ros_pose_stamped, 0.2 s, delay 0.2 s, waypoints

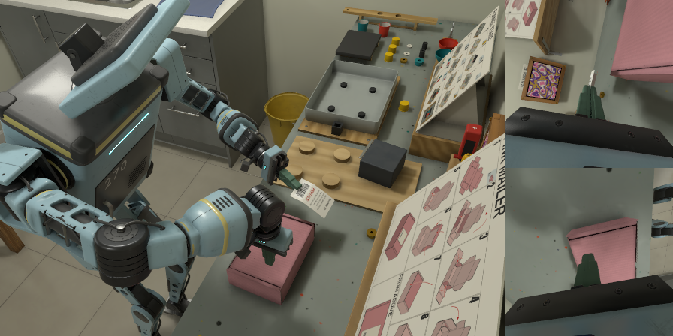R 542 -60 134, 1 2 -100, -100 3 -1, 0. L 518 188 143, 90 -41 -17, -18 0 -98, 0. Base. Camera 836 -634 1085, -35 63 -70, 91 42 -7
right_pose: {position: {x: 0.5417, y: -0.0598, z: 0.1344}, orientation: {x: -0.695, y: 0.719, z: 0.005, w: 0.010}}
right_gripper: {position: 0.0000}
left_pose: {position: {x: 0.5180, y: 0.1884, z: 0.1427}, orientation: {x: -0.436, y: 0.627, z: -0.556, w: 0.328}}
left_gripper: {position: 0.0001}
base: {forward: 0.0000, left: 0.0000, turn_left: 0.000}

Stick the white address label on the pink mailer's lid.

right_pose: {position: {x: 0.5557, y: -0.0727, z: 0.1340}, orientation: {x: -0.695, y: 0.719, z: 0.003, w: 0.004}}
right_gripper: {position: 0.0002}
left_pose: {position: {x: 0.4651, y: 0.0254, z: 0.1261}, orientation: {x: -0.450, y: 0.618, z: -0.548, w: 0.340}}
left_gripper: {position: 0.0000}
base: {forward: 0.0000, left: -0.0003, turn_left: -0.001}
